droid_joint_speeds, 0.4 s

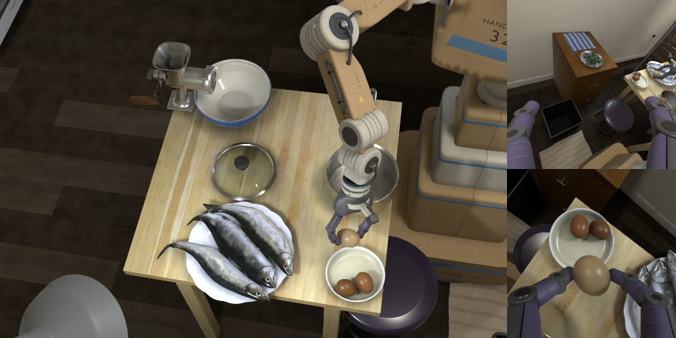R joints 110 37 -134 88 -45 0 -161, 525 -348 130, 35 0 -94, 51 -84 19, 38, tips 0 -27 146, 0 27 146. L joints 79 77 -36 123 -71 12 -145, 430 301 408, 62 -54 -57, -45 -84 30, 126, tips 0 75 146, 0 -74 147. Torso joints 488. Camera 1118 -340 1465, -48 -17 -86, -20 98 -8

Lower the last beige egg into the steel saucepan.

[0.06, 0.40, 0.34, 1.01, -0.59, -0.62, 1.15, 0.82, 0.000, 0.000, 0.000, 0.000, 0.000, 0.000, 0.01, -0.01, 0.00, -0.01, -0.01, 0.00, 0.00, 0.00, 0.000, 0.000, 0.000, 0.000, 0.000, 0.000, -0.002]
